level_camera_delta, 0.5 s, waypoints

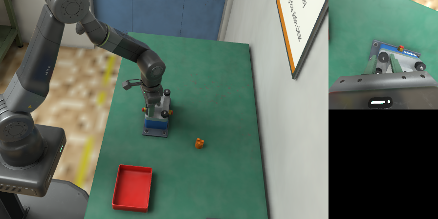R 9 1067 937, 0 100 0, -30 0 95, 34. Base. Camera 1175, 5 75 66, 100 -6 0

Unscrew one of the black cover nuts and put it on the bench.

R500493501500542500500
